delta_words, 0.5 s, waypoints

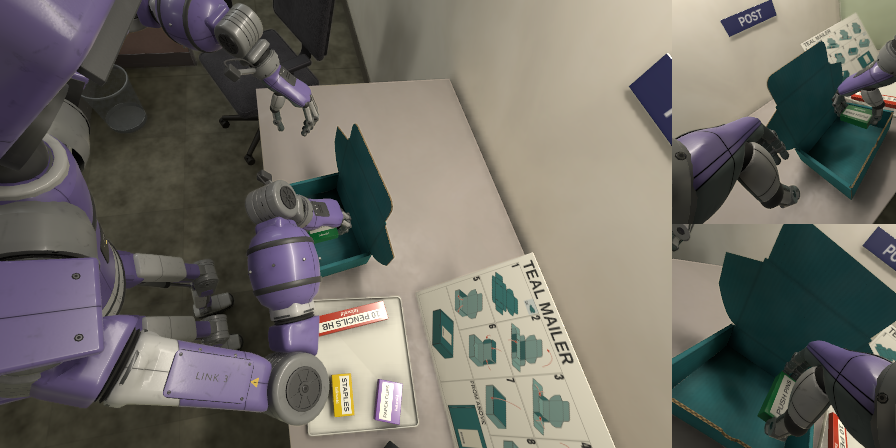R 28 692 310, 0 100 0, 94 0 33, 62, tips 15 9 124, 21 86 126, 4 86 125, -13 85 122. L -47 605 524, -2 98 -17, -100 0 10, 40, tips 16 -19 124, 21 -74 125, 4 -74 125, -13 -75 122. Base. Camera 810, 8 91 41, 100 -9 0

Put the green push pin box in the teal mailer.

R left 26 down 12 away 117 tipaway 0 close 15t500517499i500491500m500494499r500497500 L right 0 tipaway 0 close 1t500500500i500499500m500499500r500500500 B500500500
